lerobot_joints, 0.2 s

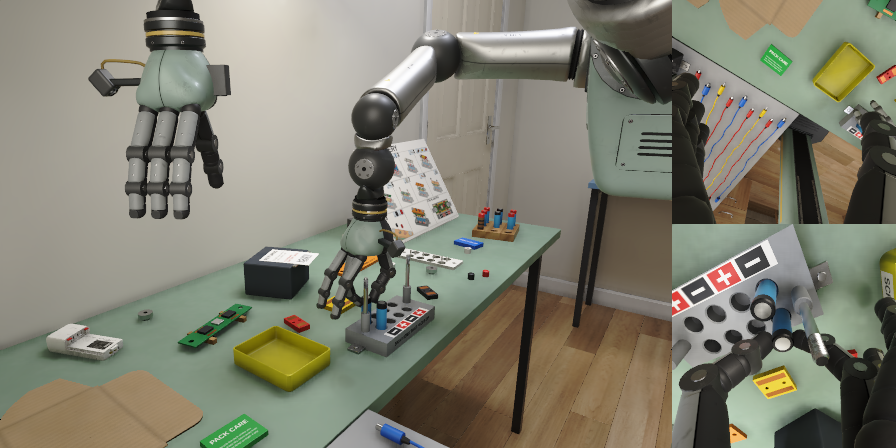R joints 94 -3 -112 91 -67 2 124, 446 82 76, 3 2 -100, 50 87 3, 13, tips 0 -17 144, 23 78 145, 0 13 146, -23 78 145. L joints 142 49 -141 97 -79 30 -123, 521 400 324, 0 0 -100, 35 -94 0, 126, tips 0 76 145, 23 -74 147, 0 -74 147, -23 -74 147. Torso joints 748. Base. Camera 129 783 428, 46 -85 -27, -88 -47 -1
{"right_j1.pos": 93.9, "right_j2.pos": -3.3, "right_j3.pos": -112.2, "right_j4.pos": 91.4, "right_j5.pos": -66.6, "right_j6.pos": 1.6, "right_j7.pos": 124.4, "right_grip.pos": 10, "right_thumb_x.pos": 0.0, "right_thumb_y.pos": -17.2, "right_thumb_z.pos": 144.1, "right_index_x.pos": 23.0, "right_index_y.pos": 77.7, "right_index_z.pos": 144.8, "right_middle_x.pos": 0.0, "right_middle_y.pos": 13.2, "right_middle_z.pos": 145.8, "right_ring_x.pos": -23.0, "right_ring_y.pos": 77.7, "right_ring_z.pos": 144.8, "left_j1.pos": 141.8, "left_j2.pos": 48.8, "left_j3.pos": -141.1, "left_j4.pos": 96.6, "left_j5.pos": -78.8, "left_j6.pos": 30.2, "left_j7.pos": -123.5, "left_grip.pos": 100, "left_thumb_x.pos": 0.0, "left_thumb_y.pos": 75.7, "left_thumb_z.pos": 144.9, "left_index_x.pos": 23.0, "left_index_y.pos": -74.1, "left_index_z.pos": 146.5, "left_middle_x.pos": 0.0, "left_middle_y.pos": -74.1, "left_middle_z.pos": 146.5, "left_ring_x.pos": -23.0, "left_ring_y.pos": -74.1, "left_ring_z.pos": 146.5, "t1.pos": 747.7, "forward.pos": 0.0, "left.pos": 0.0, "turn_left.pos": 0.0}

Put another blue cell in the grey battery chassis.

{"right_j1.pos": 93.5, "right_j2.pos": -3.3, "right_j3.pos": -112.5, "right_j4.pos": 91.2, "right_j5.pos": -66.3, "right_j6.pos": 1.3, "right_j7.pos": 124.3, "right_grip.pos": 0, "right_thumb_x.pos": 0.0, "right_thumb_y.pos": -5.6, "right_thumb_z.pos": 139.2, "right_index_x.pos": 23.0, "right_index_y.pos": 77.3, "right_index_z.pos": 145.0, "right_middle_x.pos": 0.0, "right_middle_y.pos": -4.5, "right_middle_z.pos": 137.8, "right_ring_x.pos": -23.0, "right_ring_y.pos": 77.3, "right_ring_z.pos": 145.0, "left_j1.pos": 141.8, "left_j2.pos": 48.8, "left_j3.pos": -141.1, "left_j4.pos": 96.5, "left_j5.pos": -78.8, "left_j6.pos": 30.2, "left_j7.pos": -123.5, "left_grip.pos": 100, "left_thumb_x.pos": 0.0, "left_thumb_y.pos": 75.8, "left_thumb_z.pos": 144.9, "left_index_x.pos": 23.0, "left_index_y.pos": -74.1, "left_index_z.pos": 146.5, "left_middle_x.pos": 0.0, "left_middle_y.pos": -74.1, "left_middle_z.pos": 146.5, "left_ring_x.pos": -23.0, "left_ring_y.pos": -74.1, "left_ring_z.pos": 146.5, "t1.pos": 747.7, "forward.pos": 0.0, "left.pos": 0.0, "turn_left.pos": 0.0}
